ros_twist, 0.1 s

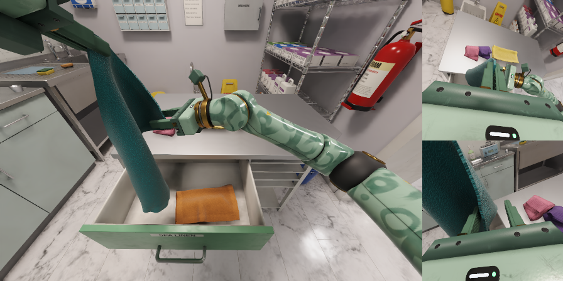R 564 138 1019, 27 93 -26, 96 -28 1, 49. L 494 182 1192, 82 -20 -53, -13 -98 18, 3. Base. Head 0 40. Camera 226 0 1222, 77 0 -64, 0 -100 0

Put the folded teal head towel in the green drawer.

right_twist: {linear: {x: 0.000, y: 0.000, z: 0.000}, angular: {x: 0.00, y: 0.00, z: 0.00}}
right_gripper: {position: 0.041}
left_twist: {linear: {x: 0.000, y: 0.000, z: 0.000}, angular: {x: 0.00, y: 0.00, z: 0.00}}
left_gripper: {position: 0.001}
cmd_vel: {linear: {x: 0.000, y: 0.000}, angular: {z: 0.00}}
head: {pan: 0.00, tilt: 0.00}
